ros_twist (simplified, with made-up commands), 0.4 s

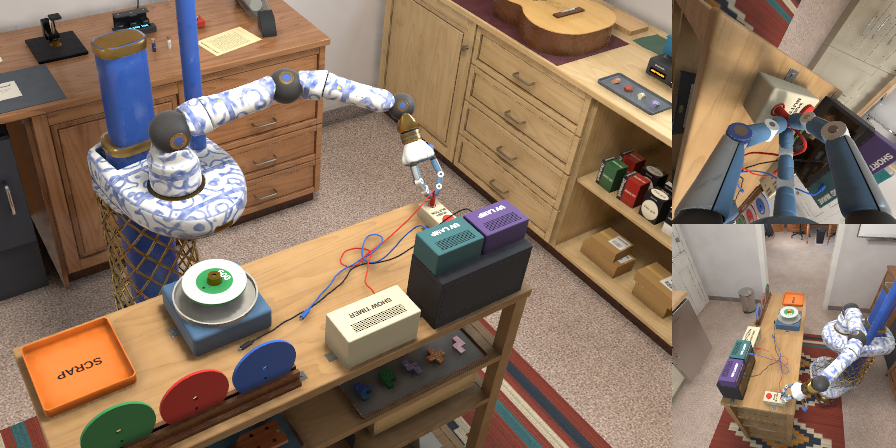R 514 527 79, 66 -11 -75, 74 -11 67, 5, tips 0 -5 145, 11 8 147, -9 9 148. Base. Camera 1575 -840 1385, -55 53 -64, 66 75 5

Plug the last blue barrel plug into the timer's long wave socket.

twist: {linear: {x: -0.071, y: 0.011, z: 0.084}, angular: {x: 0.00, y: 0.00, z: 0.00}}
gripper: {position: 0.032}
thumb: {thumb_x: 0.000, thumb_y: -0.042, thumb_z: 0.003}
index: {index_x: 0.026, index_y: 0.013, index_z: 0.000}
middle: {middle_x: -0.028, middle_y: 0.012, middle_z: -0.002}
cmd_vel: {linear: {x: 0.000, y: 0.000}, angular: {z: 0.000}}
